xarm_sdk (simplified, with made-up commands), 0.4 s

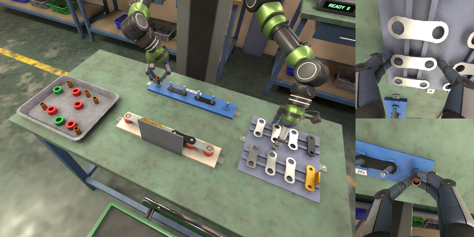R 250 -144 892, 0 0 -100, 9 -100 0, 8, tips 0 -12 145, 12 13 147, -12 12 146. L 428 344 861, -2 0 -100, 97 -23 -2, 98, tips 0 58 145, 12 -57 146, -12 -57 147. Base. Camera 884 43 1439, -62 -9 -78, -18 98 2
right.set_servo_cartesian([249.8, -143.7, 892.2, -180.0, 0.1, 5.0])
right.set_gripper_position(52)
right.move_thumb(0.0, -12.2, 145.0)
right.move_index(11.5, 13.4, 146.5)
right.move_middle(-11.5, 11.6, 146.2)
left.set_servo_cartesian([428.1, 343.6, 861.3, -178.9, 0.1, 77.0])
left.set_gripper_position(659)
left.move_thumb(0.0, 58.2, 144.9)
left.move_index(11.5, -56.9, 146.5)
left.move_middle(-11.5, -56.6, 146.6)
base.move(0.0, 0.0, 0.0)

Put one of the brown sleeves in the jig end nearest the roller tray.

right.set_servo_cartesian([250.5, -143.6, 883.8, -180.0, 0.0, 5.0])
right.set_gripper_position(0)
right.move_thumb(0.0, -8.0, 143.5)
right.move_index(11.5, 8.9, 145.0)
right.move_middle(-11.5, 8.2, 144.8)
left.set_servo_cartesian([428.1, 343.8, 861.4, -178.9, 0.1, 76.9])
left.set_gripper_position(661)
left.move_thumb(0.0, 58.2, 145.9)
left.move_index(11.5, -57.2, 146.4)
left.move_middle(-11.5, -57.0, 146.6)
base.move(-0.1, -0.1, 0.0)
